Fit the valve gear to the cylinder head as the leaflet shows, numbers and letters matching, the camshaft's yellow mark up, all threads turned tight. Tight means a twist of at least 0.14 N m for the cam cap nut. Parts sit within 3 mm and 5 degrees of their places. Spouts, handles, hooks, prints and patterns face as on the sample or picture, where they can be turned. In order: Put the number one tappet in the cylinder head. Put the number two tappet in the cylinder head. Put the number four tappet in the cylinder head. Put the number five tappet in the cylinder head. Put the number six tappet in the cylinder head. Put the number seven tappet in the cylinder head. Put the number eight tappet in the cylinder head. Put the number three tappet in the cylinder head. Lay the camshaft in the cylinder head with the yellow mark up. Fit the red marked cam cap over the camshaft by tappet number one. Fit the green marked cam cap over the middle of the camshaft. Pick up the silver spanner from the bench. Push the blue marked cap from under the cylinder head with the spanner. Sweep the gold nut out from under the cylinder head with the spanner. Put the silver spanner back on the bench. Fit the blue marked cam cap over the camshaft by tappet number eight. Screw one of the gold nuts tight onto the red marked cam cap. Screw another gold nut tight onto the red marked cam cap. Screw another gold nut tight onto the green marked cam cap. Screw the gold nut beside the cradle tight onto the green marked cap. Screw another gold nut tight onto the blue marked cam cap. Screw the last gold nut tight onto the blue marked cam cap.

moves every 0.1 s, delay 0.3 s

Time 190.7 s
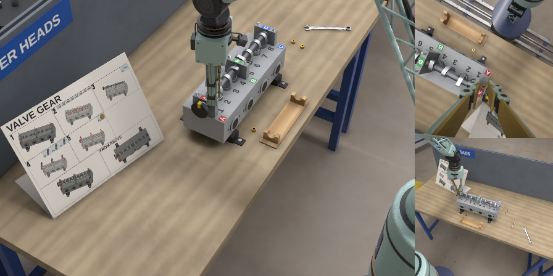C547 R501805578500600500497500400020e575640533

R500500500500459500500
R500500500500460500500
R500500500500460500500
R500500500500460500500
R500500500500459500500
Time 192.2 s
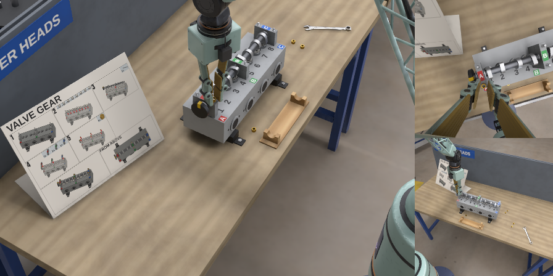C547 R501805578500600499574501567020e575640533

R500500500500460500500
R500500500500460500500
R500500499500459500500
R500500500500459500500
R500500500500460500500
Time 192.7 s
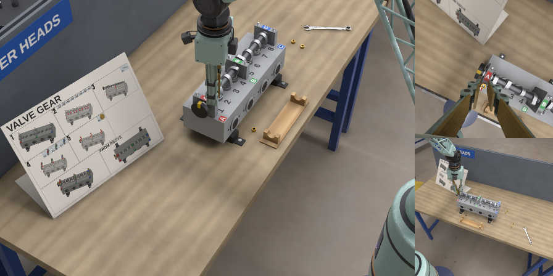C547 R501804578500600500506500600020e575640533

R500500500500460500500
R500500500500460500500
R500500500500459500500
R500500500500459500500
R500500500500460500500
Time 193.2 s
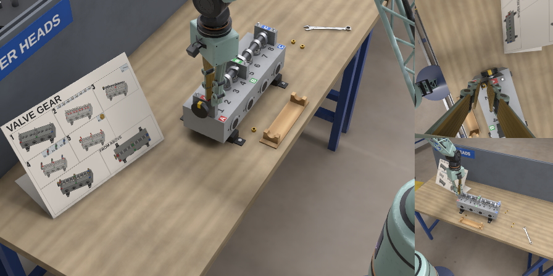C547 R501805578500600500434500575020e575640533

R500499500500460500500
R500499500500460500500
R500500500500459500500
R500500500500459500500
R500500500500460500500
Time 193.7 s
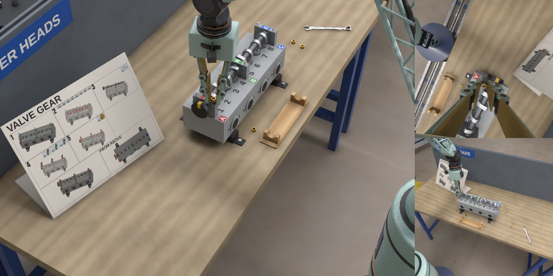C547 R501804578500600500400500507020e575640533

R500500500500462500479
R500500500500473500500
R500500500500488500500
R500500500500499500500
R500500500500507501500
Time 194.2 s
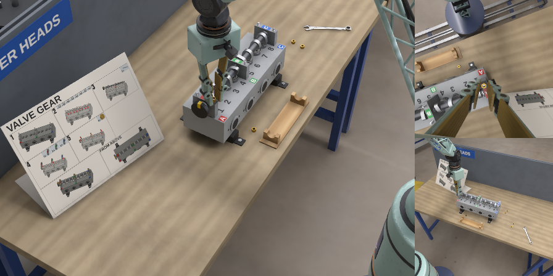C547 R501804578500600500419500442019e575640533

R500500500500521501500
R500500500500534500500
R500500500500540500500
R500500500500541500500
R500500500500540500500
